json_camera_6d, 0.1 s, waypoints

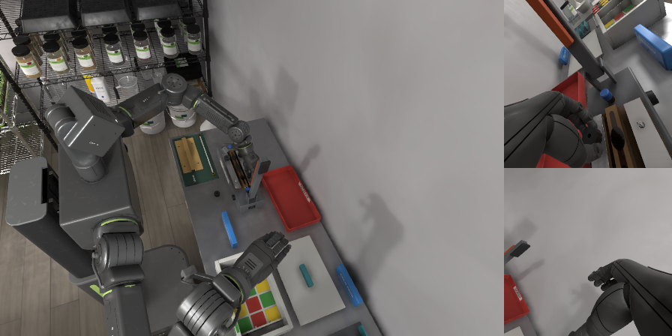R 23 184 658, 27 22 94, 60 -80 2, 81, tips 13 -10 103, 18 89 104, 3 90 105, -11 90 102, -24 88 86. L -8 31 1277, -7 59 81, -65 -64 41, 17, tips 13 -25 104, 20 -54 105, 5 -54 105, -8 -33 53, -18 -33 48. Base. Camera 1978, 7 -59 -80
{"right": {"position": [0.023, 0.184, 0.658], "rotation": [-0.749, -0.562, 0.352, 0.605, -0.796, 0.016], "gripper": 0.081, "thumb": [0.013, -0.010, 0.103], "index": [0.018, 0.089, 0.104], "middle": [0.003, 0.090, 0.105], "ring": [-0.011, 0.090, 0.102], "little": [-0.024, 0.088, 0.086]}, "left": {"position": [-0.008, 0.031, 1.277], "rotation": [-0.755, 0.496, -0.429, -0.651, -0.639, 0.409], "gripper": 0.017, "thumb": [0.013, -0.025, 0.104], "index": [0.020, -0.054, 0.105], "middle": [0.005, -0.054, 0.105], "ring": [-0.008, -0.033, 0.053], "little": [-0.018, -0.033, 0.048]}, "base": [0.000, 0.000, 0.000]}

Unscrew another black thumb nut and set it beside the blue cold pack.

{"right": {"position": [0.023, 0.183, 0.658], "rotation": [-0.749, -0.564, 0.347, 0.607, -0.795, 0.017], "gripper": 0.081, "thumb": [0.013, -0.010, 0.103], "index": [0.018, 0.089, 0.104], "middle": [0.003, 0.090, 0.105], "ring": [-0.011, 0.090, 0.102], "little": [-0.024, 0.088, 0.086]}, "left": {"position": [-0.008, 0.030, 1.277], "rotation": [-0.525, 0.663, -0.534, -0.848, -0.462, 0.259], "gripper": 0.002, "thumb": [0.015, -0.045, 0.096], "index": [0.018, -0.044, 0.101], "middle": [0.004, -0.044, 0.101], "ring": [-0.008, -0.033, 0.051], "little": [-0.017, -0.033, 0.047]}, "base": [0.000, 0.000, 0.001]}
